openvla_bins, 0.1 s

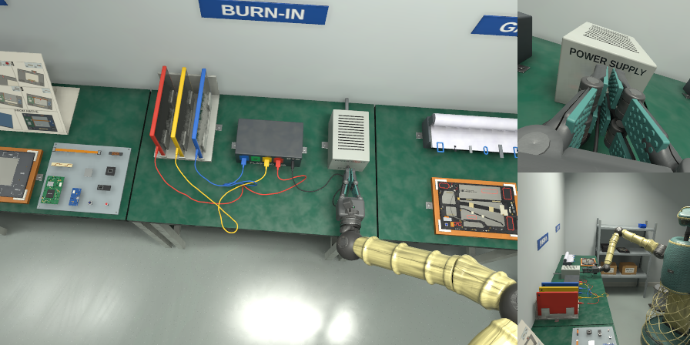R 292 13 1311, 8 -89 45, 100 7 -3, 5. Base. Camera 1306, 0 -34 -94

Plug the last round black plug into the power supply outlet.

128 125 129 130 128 128 1 128 128 128
